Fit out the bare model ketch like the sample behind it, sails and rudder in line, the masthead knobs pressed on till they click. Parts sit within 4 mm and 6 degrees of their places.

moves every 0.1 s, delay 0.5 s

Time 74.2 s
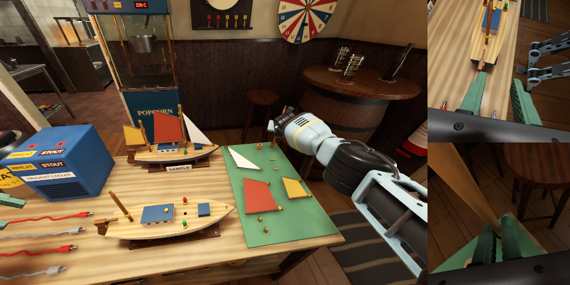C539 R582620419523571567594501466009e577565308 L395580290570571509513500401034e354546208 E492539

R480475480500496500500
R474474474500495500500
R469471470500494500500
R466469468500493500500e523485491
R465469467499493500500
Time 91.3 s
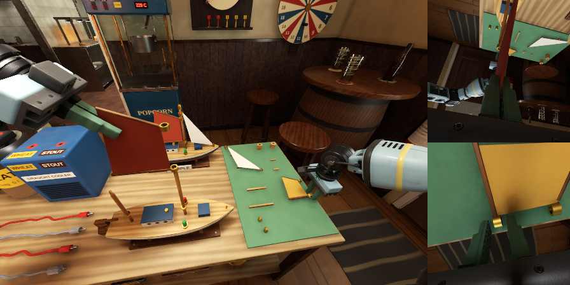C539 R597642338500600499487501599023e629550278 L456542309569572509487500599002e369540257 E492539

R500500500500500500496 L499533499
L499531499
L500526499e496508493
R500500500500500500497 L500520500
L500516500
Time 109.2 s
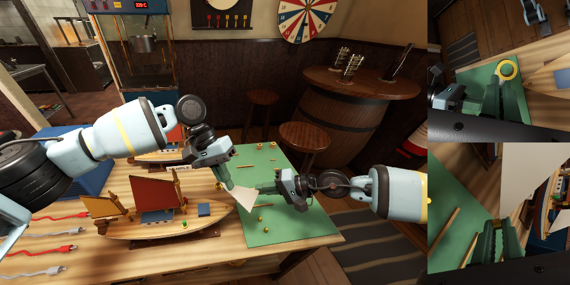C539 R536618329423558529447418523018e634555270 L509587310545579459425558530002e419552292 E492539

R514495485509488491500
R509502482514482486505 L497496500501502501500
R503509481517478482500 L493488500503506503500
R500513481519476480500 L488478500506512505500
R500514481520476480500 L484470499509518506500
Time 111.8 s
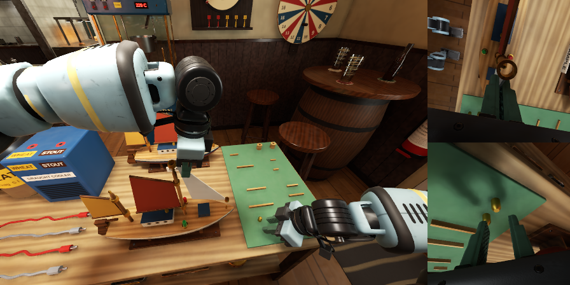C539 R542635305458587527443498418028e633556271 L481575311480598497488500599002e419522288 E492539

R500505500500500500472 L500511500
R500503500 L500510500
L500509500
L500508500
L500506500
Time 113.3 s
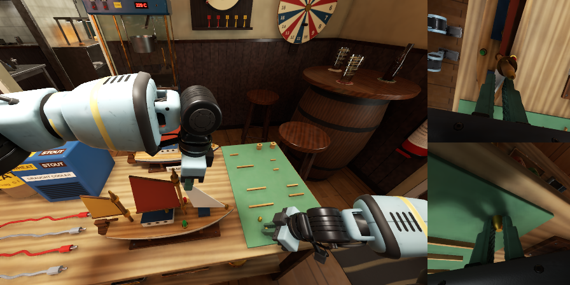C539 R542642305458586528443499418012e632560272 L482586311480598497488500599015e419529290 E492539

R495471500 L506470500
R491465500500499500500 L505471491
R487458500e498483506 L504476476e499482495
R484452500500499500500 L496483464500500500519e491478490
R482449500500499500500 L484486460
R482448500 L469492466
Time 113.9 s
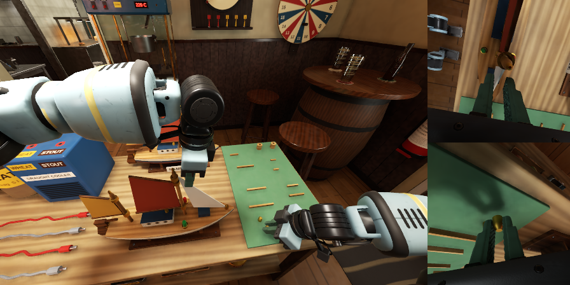C539 R542637305458586528443499418012e633558271 L483580311480598497488500599015e420525289 E492539

R481448501500499500500 L457497478
R481448501500498500500 L449500486
R482448500e487472514 L447500488e451505476
R482448499500499500500e486470513 L448500489e454502471
R482448499e484470512 L448500489500500501500e457496465
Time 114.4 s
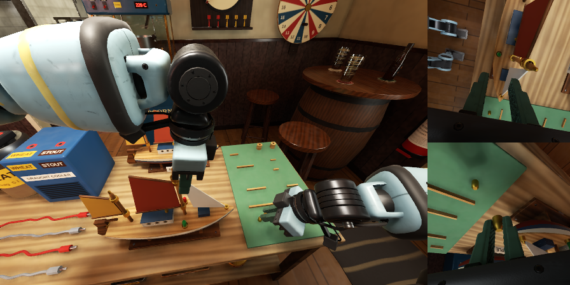C539 R535614305458587527444499417012e631549274 L481569298480598498488500599034e416515285 E492539

R482448500500499500500e483471511 L448500489e457500462
R482447500e483471509 L449499488e460507462
R481449500500499500500e481472508 L448500489e461514461
R481449500500499500500e480472508 L448500490e464517458
R477451500500498500500e476472509 L448500492e468518457
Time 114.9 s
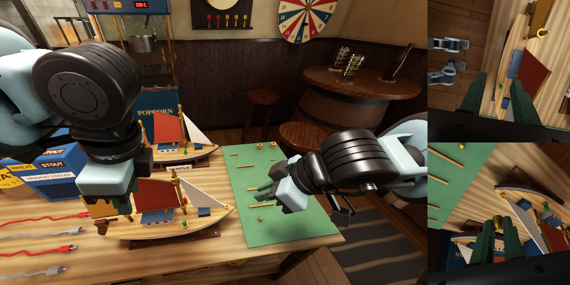C539 R526586305458587526446499416012e625535281 L456568289481598498488500599034e391517273 E492539

R471454500500498500500e470472511 L448500496e473518459
R463462500500498500500e463473513 L448500501e479518462
R456470500500498500500e457475514 L447500507e484517467
R454480500500497500500e456480513 L450500512e489514475
R456488500500497501500e459485511 L454500517
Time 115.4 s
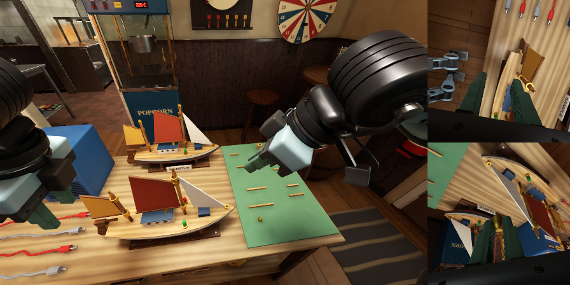C539 R516558305458587526447500415012e616520286 L428568284480598498488500599034e369522252 E492539

R460497501500498501500e463491510 L463500517
R462501501500498501500e465494509 L474500514
R459506500500497500500e462495508 L485500509
R453511499500497500500e456499509 L494500505
R450518499501497500500e454504509
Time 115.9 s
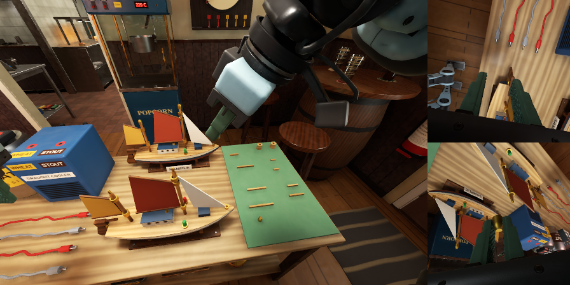C539 R496539305458587524451500413012e595506293 L401567285481598497488500599034e359531233 E492539

R451525500e455508508
R456532500500498501500e459511507
R460536500500497501500
R463540500
R465543500500498501500
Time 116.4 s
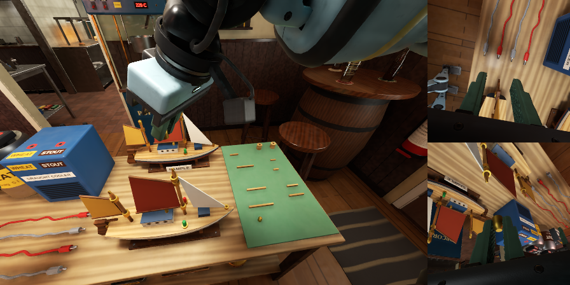C539 R473541305456587521455499411012e573503298 L388568291480598497488500599034e357533230 E492539

R466543500500498500500
R468541500500498500500
R473534500
R480525500501499501500
R489514500
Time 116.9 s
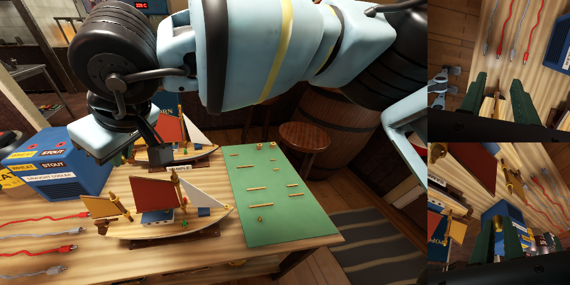C539 R450558305455587519459499409012e551510302 L388568292480598498488500599034e357533230 E492539

R496505500
R500501500
hold
hold
R501504500
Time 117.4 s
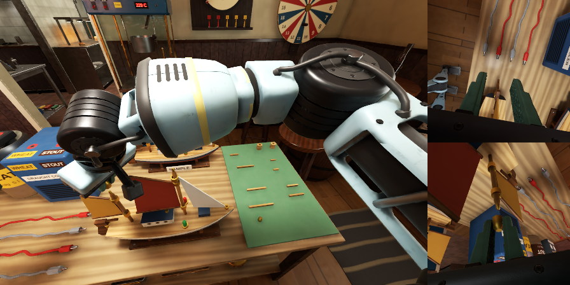C539 R434578305454587518462499408012e536521302 L388568292480598498488500599034e358533230 E492539

R501507500499500500500e502502501
R501508500e502502501
R500507500e499501500
R500506500
R500506500
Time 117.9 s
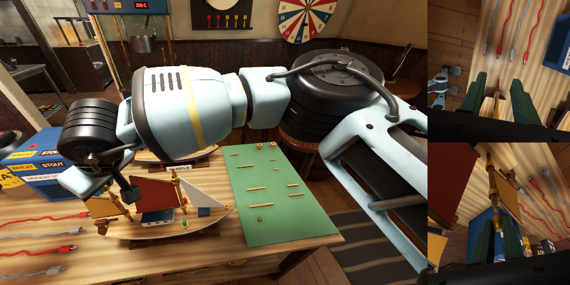C539 R433579305454587518462500407012e534522302 L388568292480598498488500599034e358533230 E492539

hold
hold
R500501500500500500513
hold
hold
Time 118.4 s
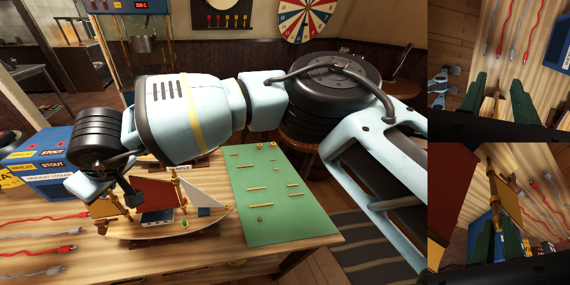C539 R434583304454587518462499407012e534522302 L388568291480598498488500599034e358533230 E492539

hold
R500498500 L502500500500501500500
R500490500 L511500503499507499500
R501481498 L522500507499514497466
R509479490500501499500 L535501511498523495500
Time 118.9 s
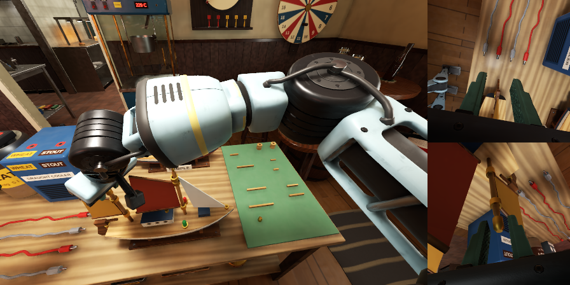C539 R433583304454587518462499407025e534523302 L388568291480598498488500599034e358533230 E492539

R518483479499502499503 L545502514498529495500
R528491471497505498500 L545502513498528495500
R537497467496507496500 L540502511498525495500
R547500475496508495500e528482499 L537504511498524495500e512494523
R553501487495509494500e536485501 L539507512498526495500e514495525
R557502498494511494500e541491502 L543512513498527495500e514499529
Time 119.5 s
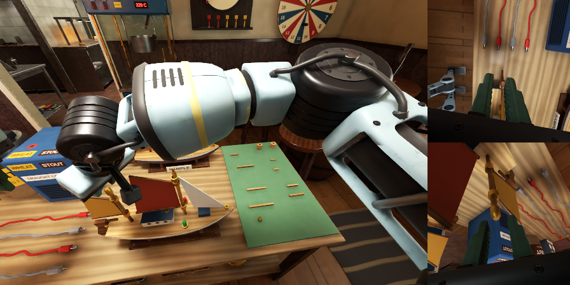C539 R435577303454587518462499408025e536519302 L397568294484599499508502600009e359531235 E492539

R558502504494511494500e543495502 L543517512498527494500e516503528
R558502506494511493500e545496500 L534517509498522495500
R557501506494511493500e546498498 L522512506499514497500
R558501505494511493500e547501496 L510506503500507499500
R558502506494512493500e547501493
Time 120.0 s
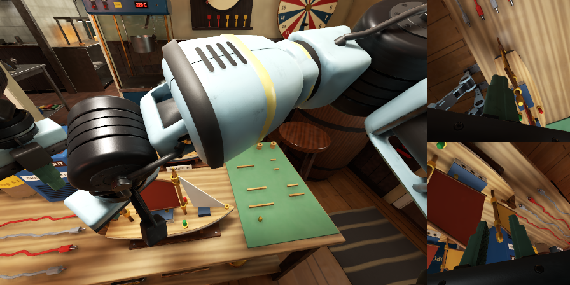C539 R456574290463591518450496413028e550510302 L419570301493600501555503583000e366528250 E492539

R557505507494512493500e547505492
R556509508494511494500e546509490
R554515509494510494500e544513490 L500500500
R552520510494510494500e540515489
R548527512495510494500
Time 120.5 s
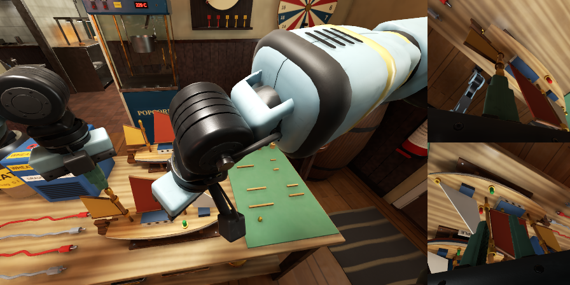C539 R487575292477596514433495426028e574509301 L434577305499600500580501560000e372530260 E492539

R544533513496509494500
R537539514496507495500
R530544515497506497500e517524497
R523547516498505497500
R518549516498504497500
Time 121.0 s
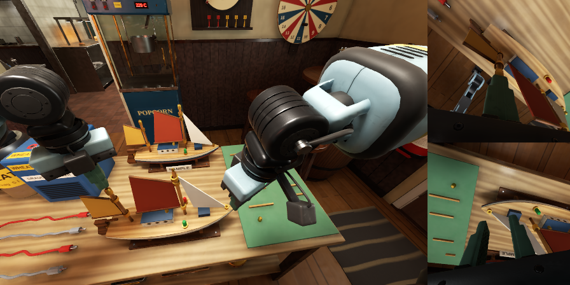C539 R516581296489599507419495442028e598514296 L434577305499600500580500560000e372530260 E492539

R513551516499503498500
R509552516499502499500e495524508
R507550515499502499500
R506546514
R505536511500501500500
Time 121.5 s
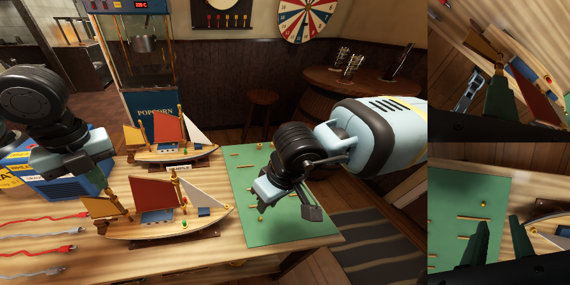C539 R534602303497600501412498453028e610527293 L434576305499600500580501560000e372530260 E492539

R503523508500501500500
R502511504
hold
R500500500
hold
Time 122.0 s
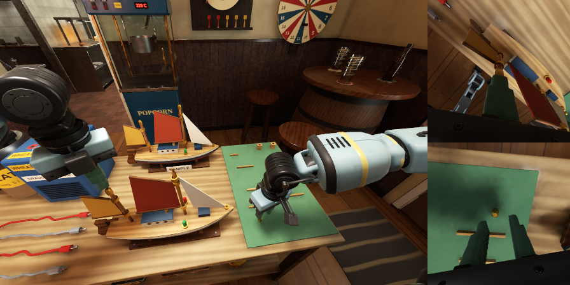C539 R540630312500600498410499457028e607541298 L434577305499600500580501560000e372530260 E492539

R500501500 L500501500
R500506500 L500505500
R499512500 L500510500
R499515500 L500513500
R500514500 L500513500
R500511500e498503502 L500513500
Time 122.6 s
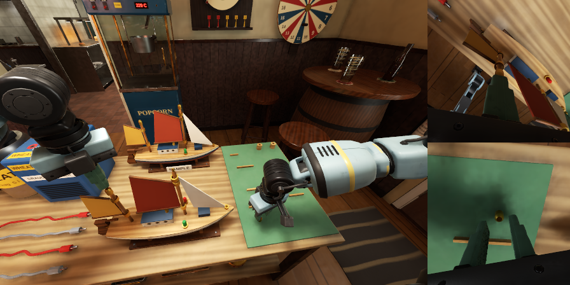C539 R540636314500600498409499458028e607545298 L434577305499600500580501560000e372530260 E492539

R500508500500500501471e499502501 L500516500
R499504501 L499517500
R499502501500500500500 L498519500
L498515499
L498511499498500500500
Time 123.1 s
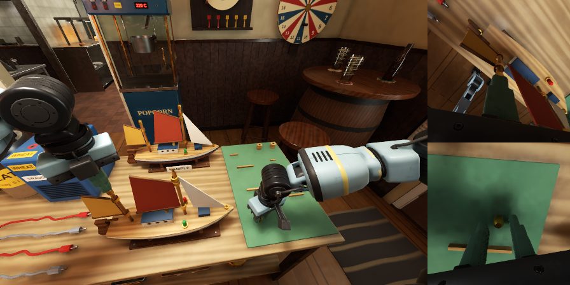C539 R540642314500600498409499458028e605548299 L435580305499600501580500560000e372532260 E492539

L498506500
L498503500
L499502500
hold
hold
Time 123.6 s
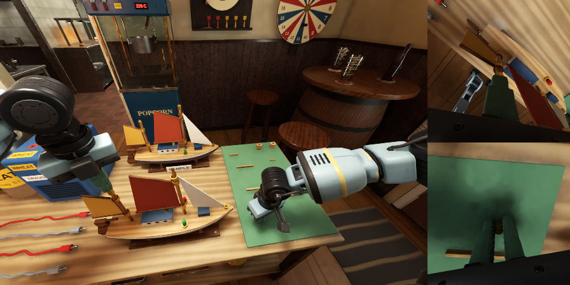C539 R540644314499600499409498458013e604549300 L435580305500600501580500560000e371532261 E492539

R500491501 L500502501
R499481501
R497472500500499500500 L500498501
R495468499 L499492500
R492461499500498500500 L498483500
R488454499500496500500e497474499 L494478498500500500534e498490493
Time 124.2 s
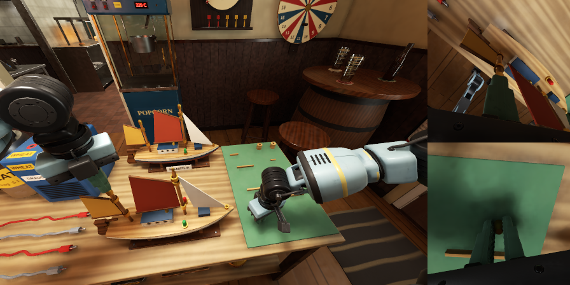C539 R540643314499600498409499458013e605548300 L435580305500600500580500560000e372532260 E492539

R486449499500495500500e495471499 L481482494e491493484
R486447499500495500500e494472499 L466489490e482500474
R486447498499495499500e494474498 L456494486e479506467
R485447499499496499500e492474498 L451495485e477508461
R485448499500496500500e492474497 L450496484
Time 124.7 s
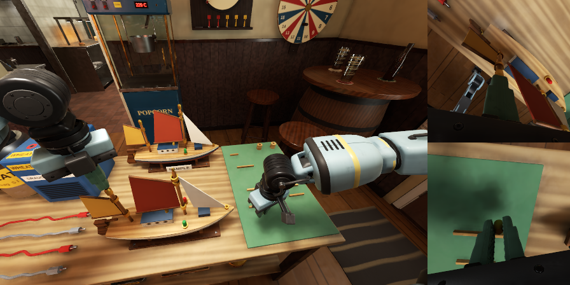C539 R538628313499600499410499456013e607541298 L434576305500600500580500560000e372531260 E492539

R486448499500495500500e492477497 L450496484
R486446499500495500500e490475496 L452495485
R485447499500495500500e489475496 L456496487
R480451499500494500500e482477499 L466498490
R474455499499492500500e476479502 L477498493
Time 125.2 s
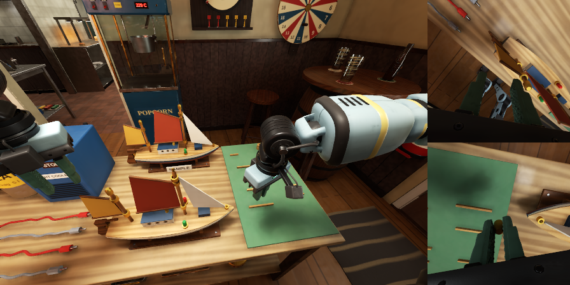C539 R531600313500600499415499448013e604526297 L416570300500600500580500560034e363531245 E492539

R466467498499489500500e468484506 L489500497
R461481497500487500500e463488508
R462493497500488500500
R463498498500488501500
R458503497500486501500 L500500500
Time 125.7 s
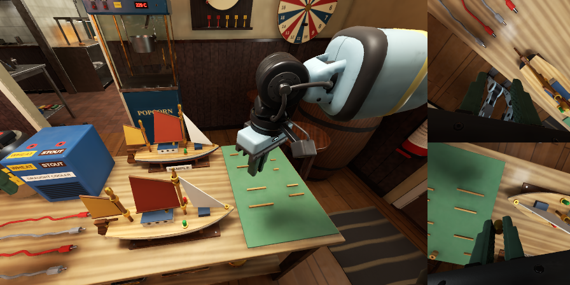C539 R523572313499600499420499440013e598513295 L393568292500600500580500560034e357536228 E492539

R451503497501484500500
R448505497501483500500e450503506
R450506496500484501500e454503502
R462506497500488501500
R475505498500492500500 L501500500
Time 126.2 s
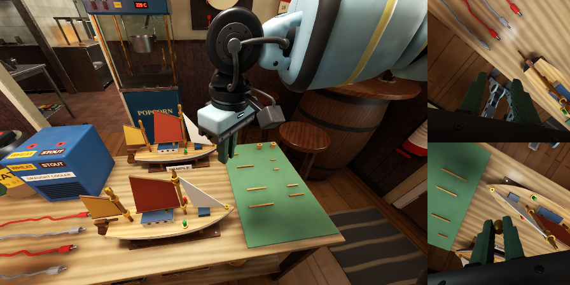C539 R503562311500600498435499424013e579508299 L390568291500600500580500560034e356536226 E492539

R488502499
R497501500
R501500501500500501500
hold
R500501500
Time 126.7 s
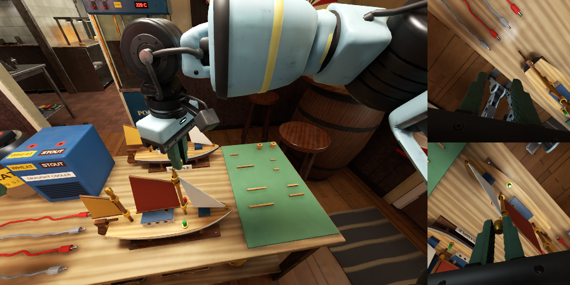C539 R479564309500600498459499409013e555510302 L390568291500600500580501560034e356536226 E492539

R499504500501500500500
R499507501
R500508501501500501500
R500507501
R501506500
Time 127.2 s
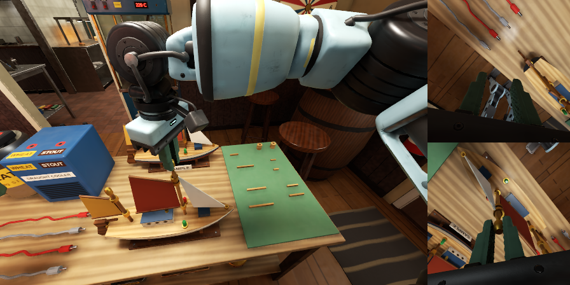C539 R475565309499600499462498407013e552510302 L390567291499600500580501560034e356536226 E492539

R500505500
R500503500
hold
hold
R500501500500500500510
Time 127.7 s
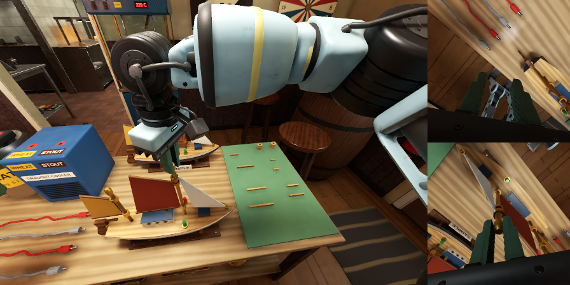C539 R475568310498600500462499407013e553512303 L390568291500600500580501560034e356536226 E492539

R500501500500500500509
hold
hold
R499496500500500499500
R499489500
R499484500499500499478
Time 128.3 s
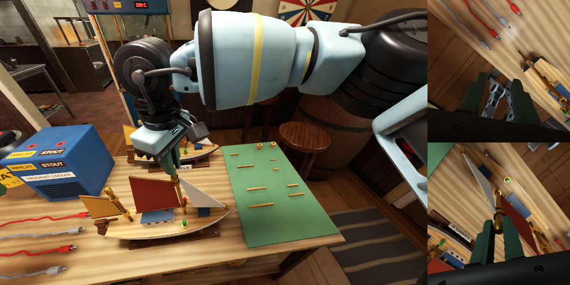C539 R475569310498600500462499407015e553512303 L390568291500600500580501560034e356536226 E492539

R499484500499500499500
R499490499
R500498500
R500505500
R500507500
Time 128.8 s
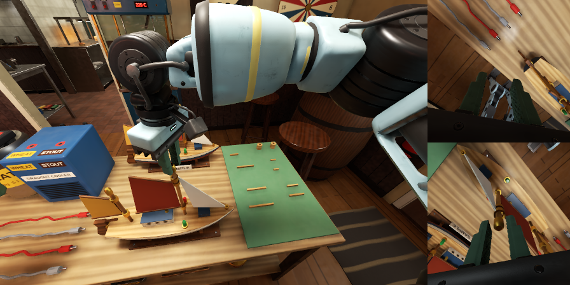C539 R475567310499600500462500407015e552512303 L390568291500600500580501560034e356536226 E492539

R500508500
R500511500
R500512500e500502501
R501516500
R501518501
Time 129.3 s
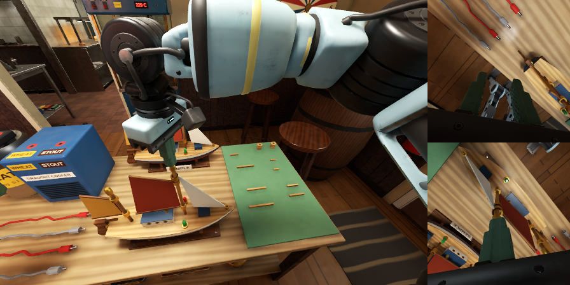C539 R475564309500600499462499407000e551511302 L390568291500600500580501560034e356536226 E492539

R501520501
R501519501
R501514501
R501509501
R501505501
